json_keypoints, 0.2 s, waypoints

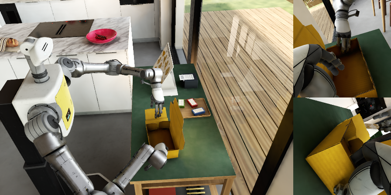R 615 -107 852, 42 21 -88, -10 98 19, 3, tips 17 42 132, 26 62 134, 6 62 134, -11 47 60. L 589 149 983, -20 -4 -98, -25 97 1, 87, tips 10 2 134, 25 -103 136, 7 -99 135, -11 -44 72. Base. Camera 469 -966 1967, 6 79 -61, 99 -11 -5
{"right": {"points": [563.6, -132.9, 957.1, 615.7, -118.9, 849.3, 613.4, -96.0, 853.7], "thumb": [17.4, 42.5, 132.4], "index": [25.5, 62.0, 133.8], "middle": [6.0, 62.2, 133.7], "ring": [-10.8, 47.0, 60.3]}, "left": {"points": [612.9, 153.3, 1100.7, 575.8, 200.7, 983.9, 602.3, 96.9, 982.4], "thumb": [9.9, 2.4, 133.8], "index": [25.1, -102.7, 135.6], "middle": [6.6, -99.1, 135.3], "ring": [-11.0, -43.8, 71.6]}, "base": [0.0, 0.0, 0.000]}

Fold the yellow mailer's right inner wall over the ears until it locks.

{"right": {"points": [565.0, -133.6, 952.1, 615.6, -117.3, 844.1, 613.5, -97.2, 848.1], "thumb": [21.4, 75.3, 115.3], "index": [23.1, 48.3, 128.1], "middle": [5.5, 46.7, 125.6], "ring": [-10.6, 46.6, 60.8]}, "left": {"points": [602.8, 176.2, 1098.9, 577.3, 210.8, 978.2, 602.8, 125.0, 981.5], "thumb": [11.9, -7.5, 133.8], "index": [25.6, -92.8, 135.6], "middle": [6.6, -89.5, 135.3], "ring": [-11.0, -43.8, 70.3]}, "base": [0.0, 0.3, 0.000]}
